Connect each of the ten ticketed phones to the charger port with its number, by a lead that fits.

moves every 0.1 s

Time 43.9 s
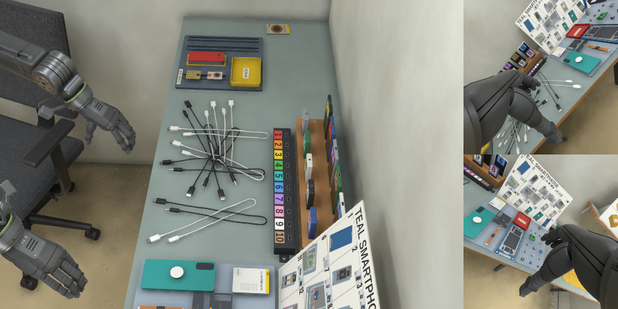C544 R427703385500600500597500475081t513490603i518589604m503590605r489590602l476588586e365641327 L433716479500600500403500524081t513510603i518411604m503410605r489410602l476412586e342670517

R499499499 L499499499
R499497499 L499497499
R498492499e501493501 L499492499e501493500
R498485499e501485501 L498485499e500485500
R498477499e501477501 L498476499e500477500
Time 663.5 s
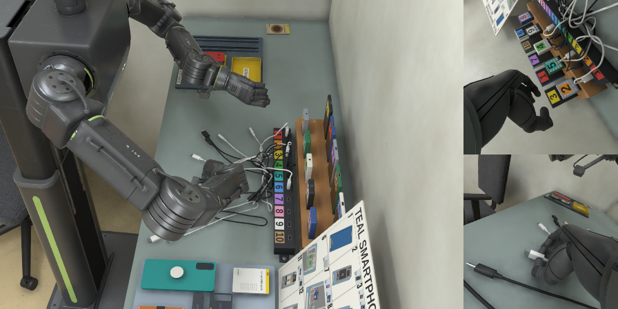C544 R484773502463592512499486599000t514529590i516546591m505536559r492534552l482533547e475697418 L526733546585535540457501590013t514478590i514443591m505464562r492466556l482467550e449717618

R498499500499496499500t501504498m500500497r500500498l500500498
R498499501499495499500r500500498
R498499501499493500500
R498499501499490500500e509497511
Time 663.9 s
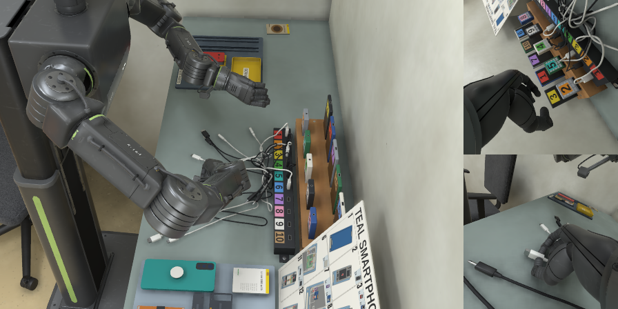C544 R484773502463592510494487599000t515529590i516546591m506536556r492534550l482533545e477697419 L526733546585535540457501590013t514478590i514443591m505464562r492466556l482467550e449717618

R498499502498486499500m500501499r499501499l500501499
R497500502497483499500
R497500503497480498500
R496500503496477498500
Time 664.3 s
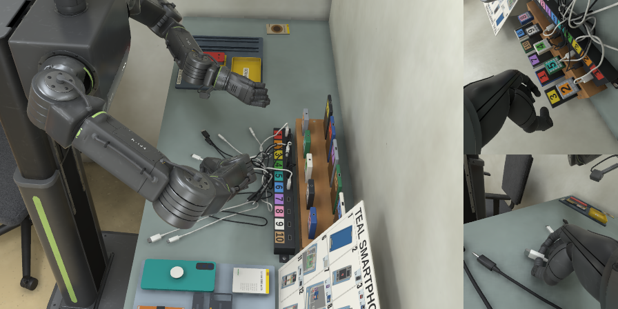C544 R483773502463593500476490597000t515529590i516546591m505537555r491534549l482534544e480696425 L526733546585535540457501590013t514478590i514443591m505464562r492466556l482467550e450718618

R496500503496476498500
R496500503496475498500r500501499
R496500503496476499500
R496499503496476499500e513496531
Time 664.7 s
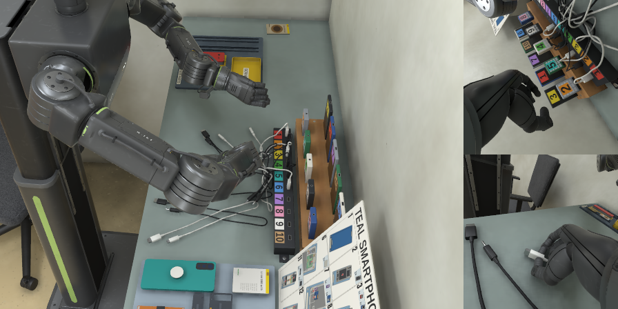C544 R482773503466593488454494588000t515529590i516546591m505537555r491535549l482534544e484695433 L526733546585535540457501590013t514478590i514443591m505464562r492466556l482467550e450718618

R496499503496476499500e512495531
R496499503497477498500e511495530
R496500502497479498500
R496499501498484498500
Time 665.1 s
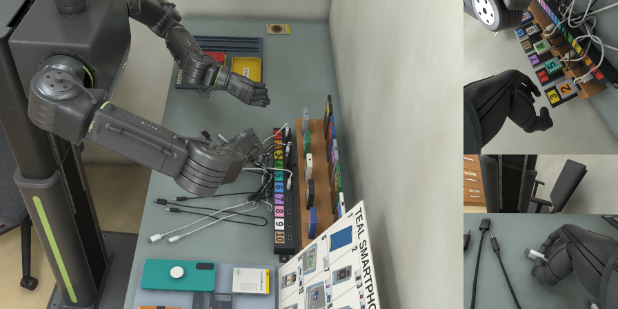C544 R481773504473593475430499571000t515529590i516546591m505537555r491535548l482534544e488694443 L526733546585535540457501590013t514478590i514443591m505464562r492466556l482467550e449717618

R498499500498490499500
hold
hold
hold
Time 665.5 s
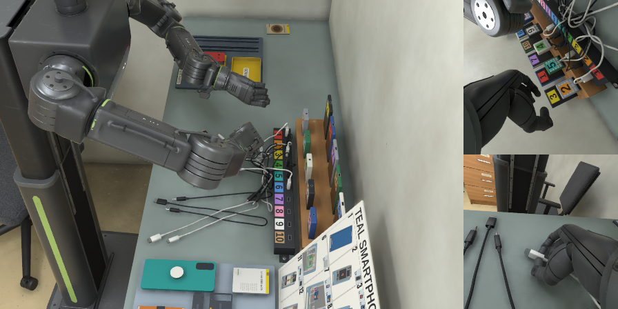C544 R481773504476593471424500565000t515529590i516546591m505537555r491535548l482534544e489694446 L526733546585535540457501590013t514478590i514443591m505464562r492466556l482467550e449717618

R499500500496505496500
R499501500492511493500
R499501500489515490500
R500501499488516489500e501493494
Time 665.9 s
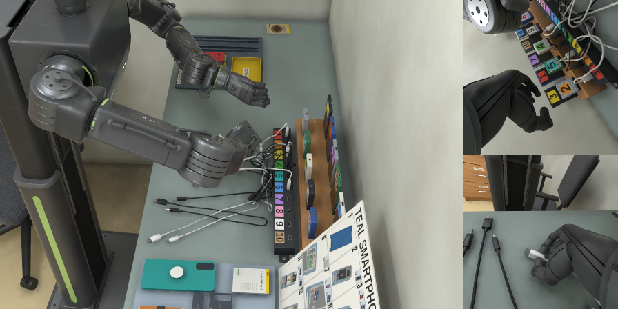C544 R481774504479592467430509571000t515529590i516546591m505537555r491535548l482534544e489691445 L526733546585535540457501590013t514478590i514443591m505464562r492466556l482467550e449717618

R500501499487516488500e500497495
R501501500488515489500t500503499i500497499e498501494
R499500501494511494500t500501500i500499500
R498498503502506500500t500499500i500501500
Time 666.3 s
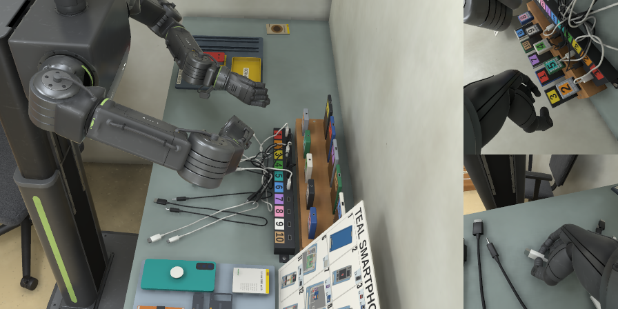C544 R482774503483589458445527579000t515529590i516546591m505537555r491535548l482534544e489691444 L526733546585535540457501590013t514478590i514443591m505464562r492466556l482467550e449717618

R497497504508502505500t500498500
R496497504512501507500t500498500i500502500
R496498504513503508500t500497500i500503500
R496499503513506507500t500495500i499507500m500500501r500500501l500500501
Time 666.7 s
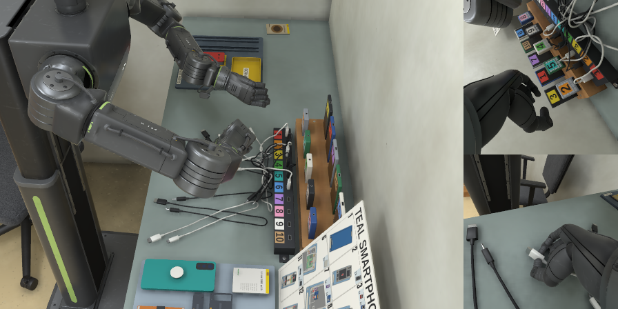C544 R481773505476592468446515583004t515527591i516548591m505537555r491535548l482534544e487694440 L526733546585535540457501590013t514478590i514443591m505464562r492466556l482467550e449717618

R496499503509505505500t500494500i499508500m500499504l500500502
R496499504t500497500m500499506r500499505l500499503
R495499505m500500505
R496499505m500500504r500500503l500500502
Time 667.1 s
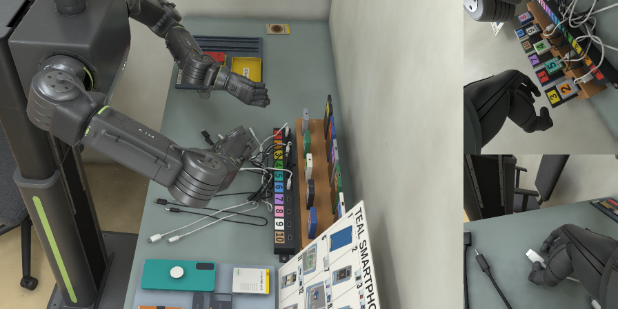C544 R480773507471593476449506586012t515522591i515556591m505536559r492534551l482534546e485697437 L526733546585535540457501590013t514478590i514443591m505464562r492466556l482467550e449717618

R497496503r500500502l500500501
R499493500501501500500r500500502l500500501
R501492496502502501500l500500501
R503493493503503502500l500500501
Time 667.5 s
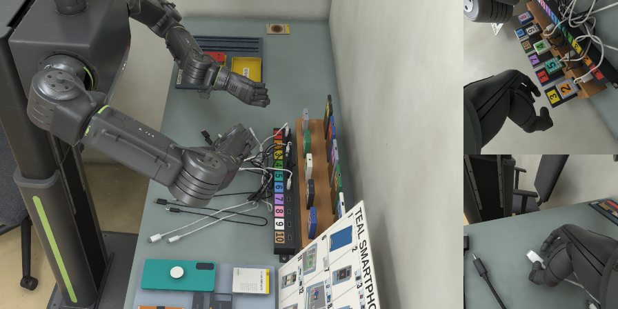C544 R479771508470593477450505586012t515522591i515556591m505536562r492534554l482534548e485696437 L526733546585535540457501590013t514478590i514443591m505464562r492466556l482467550e449717618

R504495491503504502500r500500501
R504496491503504502500l501500501
R503498493
hold
